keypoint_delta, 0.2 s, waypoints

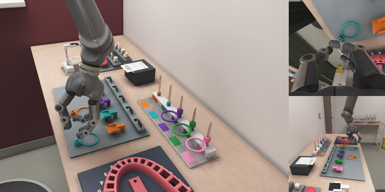R -194 508 576, -26 93 -28, 96 23 -13, 24, tips 0 -25 176, 30 -12 158, 0 23 178, -30 24 178. Base. Camera 1463, 2 56 83, 100 -4 0

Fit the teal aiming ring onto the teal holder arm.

R500500501509507512492494484t500500500i500499500m500500500r500500500 B500500500
